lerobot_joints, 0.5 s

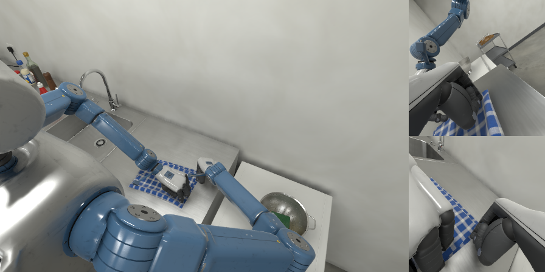R joints 41 49 -76 105 39 -37 40, 627 -122 76, -7 20 -98, 87 50 4, 0, tips 30 62 114, 26 59 173, 9 62 106, -14 57 94, -31 55 85. L joints 69 29 -121 105 6 -2 51, 465 -108 83, -1 -34 -94, 0 94 -34, 0, tips 30 -63 114, 25 -69 177, 9 -62 105, -15 -58 94, -31 -55 85. Torso joints 636. Camera -10 -437 1149, 63 29 -72, 45 -89 3
{"right_j1.pos": 40.7, "right_j2.pos": 48.7, "right_j3.pos": -75.7, "right_j4.pos": 105.3, "right_j5.pos": 38.6, "right_j6.pos": -36.6, "right_j7.pos": 39.7, "right_grip.pos": 0, "right_thumb_x.pos": 30.0, "right_thumb_y.pos": 62.4, "right_thumb_z.pos": 114.0, "right_index_x.pos": 26.0, "right_index_y.pos": 59.1, "right_index_z.pos": 173.2, "right_middle_x.pos": 8.9, "right_middle_y.pos": 61.6, "right_middle_z.pos": 105.6, "right_ring_x.pos": -14.0, "right_ring_y.pos": 56.8, "right_ring_z.pos": 94.1, "right_little_x.pos": -31.4, "right_little_y.pos": 54.9, "right_little_z.pos": 85.2, "left_j1.pos": 69.3, "left_j2.pos": 28.6, "left_j3.pos": -121.2, "left_j4.pos": 105.1, "left_j5.pos": 6.4, "left_j6.pos": -1.5, "left_j7.pos": 51.4, "left_grip.pos": 0, "left_thumb_x.pos": 30.0, "left_thumb_y.pos": -62.7, "left_thumb_z.pos": 114.0, "left_index_x.pos": 24.6, "left_index_y.pos": -69.0, "left_index_z.pos": 177.2, "left_middle_x.pos": 8.6, "left_middle_y.pos": -61.7, "left_middle_z.pos": 105.3, "left_ring_x.pos": -14.6, "left_ring_y.pos": -57.5, "left_ring_z.pos": 94.4, "left_little_x.pos": -31.2, "left_little_y.pos": -54.9, "left_little_z.pos": 84.6, "t1.pos": 636.3}

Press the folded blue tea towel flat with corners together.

{"right_j1.pos": 41.1, "right_j2.pos": 48.1, "right_j3.pos": -75.8, "right_j4.pos": 104.3, "right_j5.pos": 39.2, "right_j6.pos": -36.4, "right_j7.pos": 39.1, "right_grip.pos": 0, "right_thumb_x.pos": 29.6, "right_thumb_y.pos": 63.0, "right_thumb_z.pos": 113.9, "right_index_x.pos": 25.2, "right_index_y.pos": 61.9, "right_index_z.pos": 174.2, "right_middle_x.pos": 8.8, "right_middle_y.pos": 61.3, "right_middle_z.pos": 106.3, "right_ring_x.pos": -14.2, "right_ring_y.pos": 56.5, "right_ring_z.pos": 94.5, "right_little_x.pos": -31.5, "right_little_y.pos": 55.0, "right_little_z.pos": 85.2, "left_j1.pos": 69.1, "left_j2.pos": 28.5, "left_j3.pos": -121.2, "left_j4.pos": 104.8, "left_j5.pos": 6.4, "left_j6.pos": -1.3, "left_j7.pos": 51.3, "left_grip.pos": 0, "left_thumb_x.pos": 30.6, "left_thumb_y.pos": -62.6, "left_thumb_z.pos": 114.3, "left_index_x.pos": 24.2, "left_index_y.pos": -68.4, "left_index_z.pos": 177.3, "left_middle_x.pos": 8.6, "left_middle_y.pos": -61.7, "left_middle_z.pos": 105.3, "left_ring_x.pos": -14.6, "left_ring_y.pos": -57.6, "left_ring_z.pos": 94.3, "left_little_x.pos": -31.0, "left_little_y.pos": -54.9, "left_little_z.pos": 84.5, "t1.pos": 636.2}
